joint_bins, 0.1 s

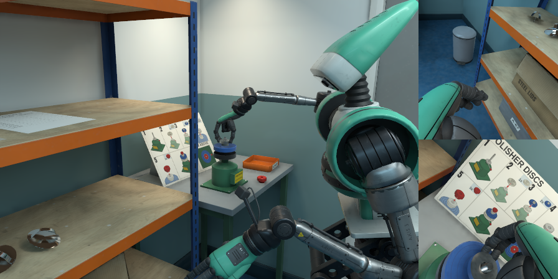R joints -30 91 47 111 69 -67 43, 509 -433 206, 0 0 -100, 96 -29 0, 38, tips 15 20 124, 24 74 125, 6 73 124, -10 40 64, -21 39 57. L joints -18 5 21 144 16 -70 67, 415 303 76, 53 -48 -71, -54 -83 16, 96, tips 15 12 123, 21 -106 124, 4 -106 125, -13 -107 122, -28 -104 102. Torso joints 205. Base. Camera 246 1010 569, 22 -95 -24, -97 -23 0

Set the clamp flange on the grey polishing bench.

132 132 130 127 133 123 128 61 128 128 128 128 128 128 128 128 128 128 128 127 128 128 127 128 128 128 128 128 128 128 255 128 128 128 128 128 128 128 128 128 128 128 128 128 128 128 128 128 128 128
